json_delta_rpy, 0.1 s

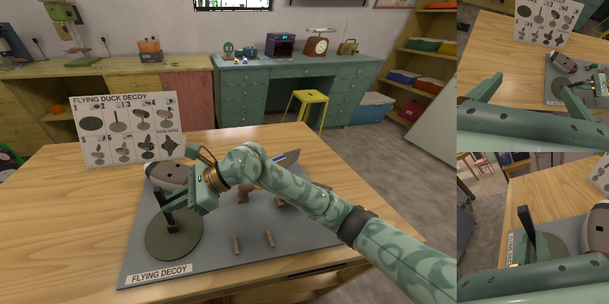R 433 90 139, -1 86 -50, 100 2 0, 12. L 351 369 376, 66 -9 -75, -8 -100 5, 110. Base. Head -9 40. Camera 192 -13 485, 76 -12 -64, -16 -99 0

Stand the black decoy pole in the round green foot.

{"right": {"position": {"x": 0.2, "y": 0.7, "z": -2.2}, "grip": 0.00}}
